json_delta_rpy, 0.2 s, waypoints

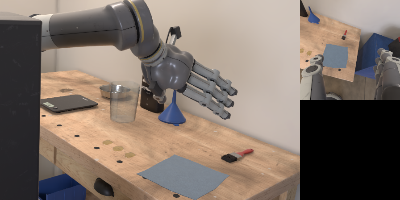R 1 -575 1152, 2 -77 -63, -96 -18 19, 152, tips 0 -92 176, 30 90 178, 0 90 178, -30 90 178. Camera -572 110 1397, 69 -66 -28, -67 -74 9

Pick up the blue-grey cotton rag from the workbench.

{"arm": {"position": {"x": 18.6, "y": -21.9, "z": -39.3}, "rotation": {"roll": 6.9, "pitch": 0.6, "yaw": 6.0}, "index": {"index_x": 0.0, "index_y": -0.1, "index_z": 0.0}, "middle": {"middle_x": 0.0, "middle_y": -0.1, "middle_z": 0.0}, "ring": {"ring_x": 0.0, "ring_y": -0.1, "ring_z": 0.0}}}
